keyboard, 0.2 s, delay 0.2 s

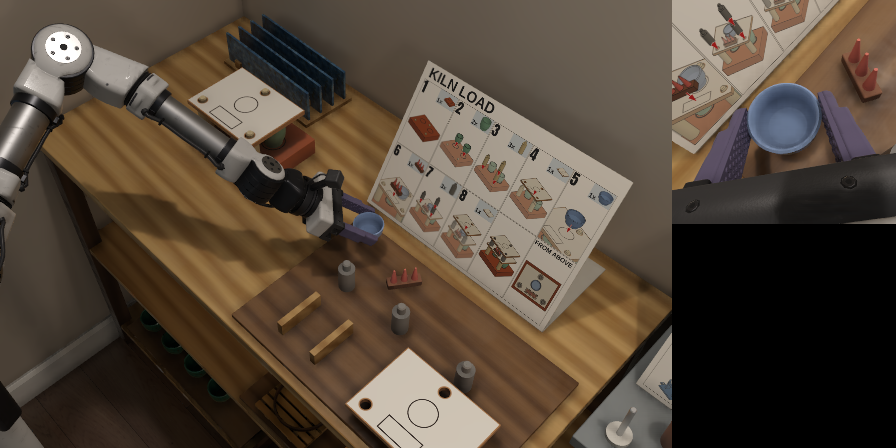R 44 1077 900, 81 59 4, 5 -1 -100, 55. Base. Camera 1154, -1 77 64, 100 1 0

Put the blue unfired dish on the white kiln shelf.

> a30 r18 w36 q6 x3
